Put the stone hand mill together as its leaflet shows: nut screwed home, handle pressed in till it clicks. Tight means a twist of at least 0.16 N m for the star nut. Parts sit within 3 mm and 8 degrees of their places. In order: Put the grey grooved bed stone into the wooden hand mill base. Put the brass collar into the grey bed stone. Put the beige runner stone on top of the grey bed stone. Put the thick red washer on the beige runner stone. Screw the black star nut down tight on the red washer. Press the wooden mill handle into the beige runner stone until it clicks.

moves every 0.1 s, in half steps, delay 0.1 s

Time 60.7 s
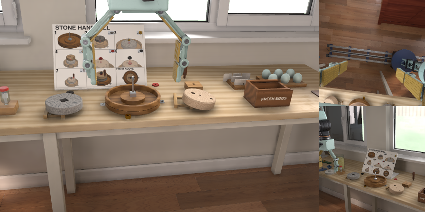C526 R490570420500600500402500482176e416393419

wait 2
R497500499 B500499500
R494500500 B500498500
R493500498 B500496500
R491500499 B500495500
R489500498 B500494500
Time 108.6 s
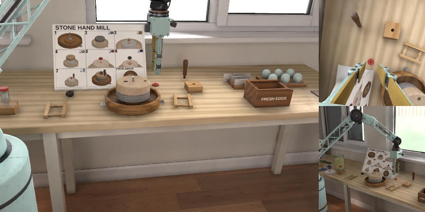C526 R502629608499600498524499403050e449478529

R500534500504500499500
R500522500
R500516500
R500512500
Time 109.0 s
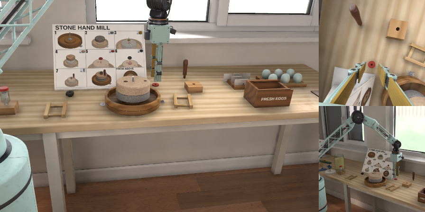C526 R502636609500600500524500403050e450480531

hold
hold
hold
hold
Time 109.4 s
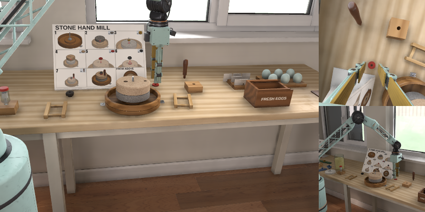C526 R502637609500600500524500403050e450480531

R500508500
R498516501
R498524501
R498524501
R501520502
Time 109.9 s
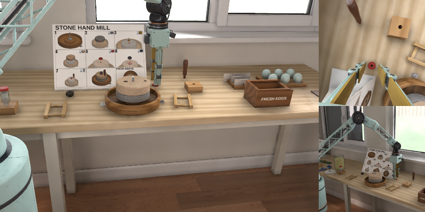C526 R502640609500600500524500403050e451482532

R501512502
hold
hold
R500500500500500500460
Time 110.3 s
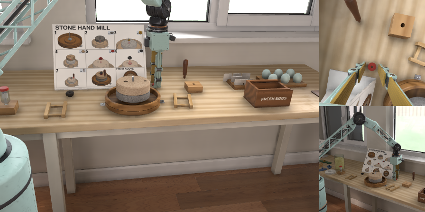C526 R502642609500600500524500403050e451483533

R500500500500500500460
R500500500500500500460
R500500500500500500460
R500500500500500500463
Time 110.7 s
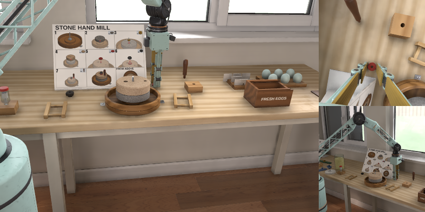C526 R502642609500600500524500403033e451483533

hold
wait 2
R500490500
R500478500
R499456496
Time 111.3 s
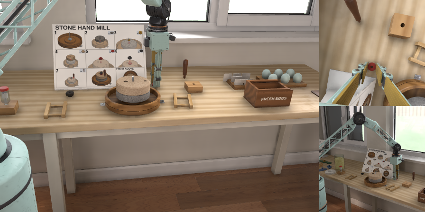C526 R502641609500600500524500403032e451482532

R497438492
R491418482
R487410471
R479410452
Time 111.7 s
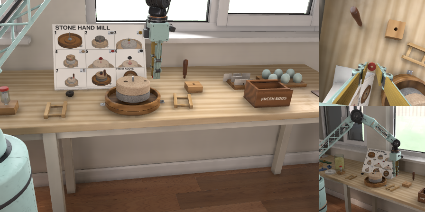C526 R501627606500600501524501403032e446472524

R471420438
R466438423
R460454412
R457472403
